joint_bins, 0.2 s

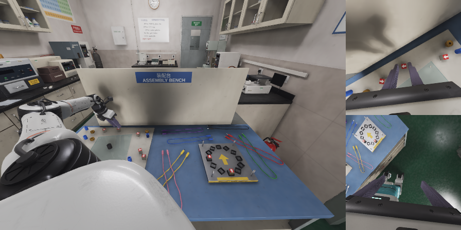R joints 149 32 -99 85 -40 116 -119, 335 -163 525, 0 0 -100, 0 -100 0, 128. L joints 101 107 -118 49 -69 56 -32, 191 852 66, 31 20 -93, 52 -85 -1, 33. Torso joints 402. Base. Head 54 32. Camera 123 72 573, 50 68 -53, 81 -59 0

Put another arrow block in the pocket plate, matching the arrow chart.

128 128 128 128 128 128 128 255 131 127 120 126 132 125 126 66 128 128 128 128 128 128
